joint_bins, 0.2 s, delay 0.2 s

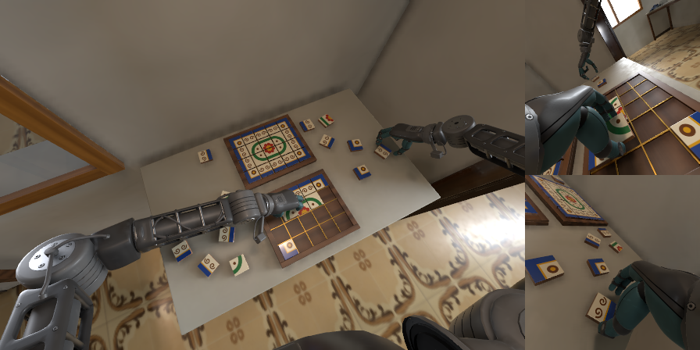R joints 61 86 -98 73 148 -34 -78, 445 -618 42, 1 0 -100, 90 44 2, 59, tips 15 10 124, 24 83 126, 7 83 126, -10 40 66. L joints 63 19 -101 103 58 -30 8, 337 -153 54, -4 -18 -98, -10 98 -17, 46, tips 15 -16 124, 24 -78 126, 7 -77 125, -10 -42 57. Torso joints 372. Base. Head -19 67. Camera 215 -19 732, 37 -13 -92, -33 -95 0

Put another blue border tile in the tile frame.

124 124 128 124 134 129 122 157 128 128 128 128 128 128 128 128 128 128 128 128 126 127 126 124 131 132 124 84 128 128 128 128 128 128 128 128 128 128 128 128 128 128 128 128 128 128
